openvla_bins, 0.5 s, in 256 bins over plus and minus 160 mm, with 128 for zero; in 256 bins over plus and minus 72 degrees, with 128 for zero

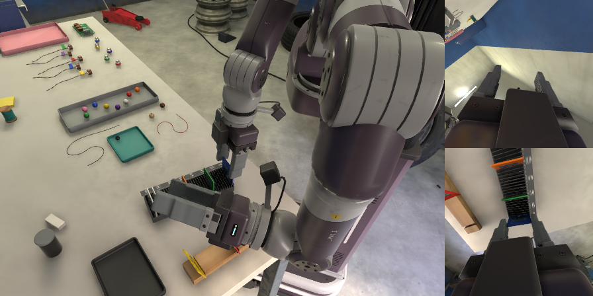R 15 35 681, -12 75 65, -46 -62 64, 49. L -80 72 469, -95 -32 6, -10 11 -99, 72. Camera 559, 2 -72 -69

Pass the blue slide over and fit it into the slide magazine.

128 135 134 128 128 128 118 128 128 128 128 128 128 194
